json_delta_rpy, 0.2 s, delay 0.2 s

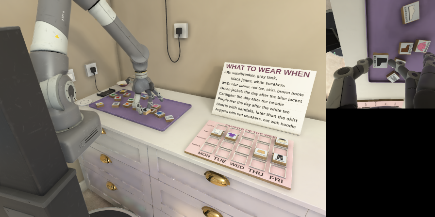R 467 -138 79, 4 0 -100, 95 -30 4, 41, tips 0 -34 176, 30 116 164, 0 31 178, -30 116 164. Base. Camera -382 -500 533, 85 26 -45, 27 -96 -4

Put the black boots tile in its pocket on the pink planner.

{"arm": {"position": {"x": -26.3, "y": -49.4, "z": -0.2}, "rotation": {"roll": -0.4, "pitch": 0.0, "yaw": 0.6}, "grip": 0.17}}
